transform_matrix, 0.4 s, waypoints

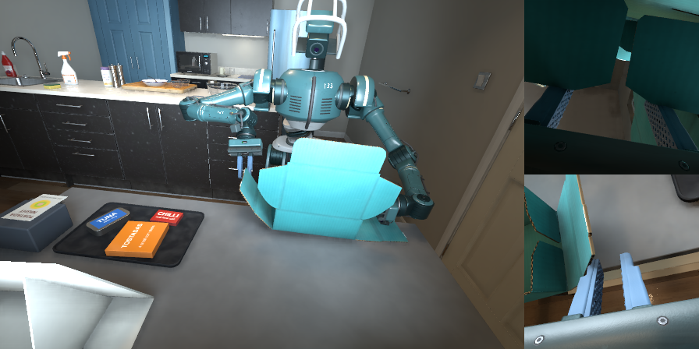R 478 -218 105, 66 9 -75, 0 -99 -12, 20. L 544 114 84, 3 -100 -1, 100 3 2, 74. Base. Camera 1186 -106 477, -89 -7 -46, -10 99 5
right matrix: 0.753 0.000 0.658 0.478 -0.078 -0.993 0.090 -0.218 0.653 -0.119 -0.748 0.105; gripper: 0.020
left matrix: 0.017 0.999 0.029 0.544 0.010 0.029 -1.000 0.114 -1.000 0.018 -0.009 0.084; gripper: 0.074
base: 0.000 0.000 0.000

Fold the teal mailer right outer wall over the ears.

right matrix: 0.899 -0.003 0.438 0.485 -0.142 -0.948 0.285 -0.149 0.414 -0.318 -0.853 0.135
left matrix: 0.017 1.000 0.019 0.543 0.017 0.019 -1.000 0.112 -1.000 0.017 -0.017 0.077
